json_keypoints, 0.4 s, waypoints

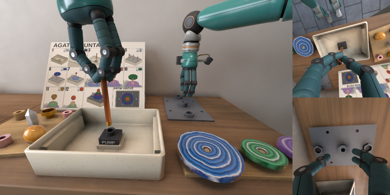R 612 -239 75, 1 0 -100, -98 21 -1, 54, tips 0 -36 145, 12 35 146, -12 35 146. L 424 43 175, 0 -6 -100, 46 89 -6, 0, tips 0 8 145, 12 -3 144, -12 -13 147. Base. Head -9 21. Camera 195 -14 209, 93 -14 -35, -15 -99 0
{"right": {"points": [610.7, -238.6, 194.9, 648.1, -246.1, 75.3, 576.0, -231.0, 74.5], "thumb": [0.0, -36.1, 145.0], "index": [11.5, 34.6, 146.4], "middle": [-11.5, 34.6, 146.4]}, "left": {"points": [423.8, 50.5, 294.5, 428.2, 51.8, 174.1, 419.0, 34.1, 175.3], "thumb": [0.0, 8.5, 144.9], "index": [11.5, -2.9, 144.1], "middle": [-11.5, -12.7, 147.0]}, "base": [0.0, 0.0, 0.000], "head": [-0.149, 0.358]}

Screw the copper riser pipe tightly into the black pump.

{"right": {"points": [610.7, -238.2, 195.2, 648.2, -245.8, 75.7, 576.1, -230.5, 74.8], "thumb": [0.0, -35.8, 145.0], "index": [11.5, 35.0, 146.4], "middle": [-11.5, 35.1, 146.4]}, "left": {"points": [423.6, 50.0, 290.9, 427.9, 50.9, 170.5, 418.7, 33.2, 171.7], "thumb": [0.0, 1.5, 141.5], "index": [11.5, -2.6, 143.5], "middle": [-11.5, -3.5, 143.2]}, "base": [0.1, 0.0, 0.000]}
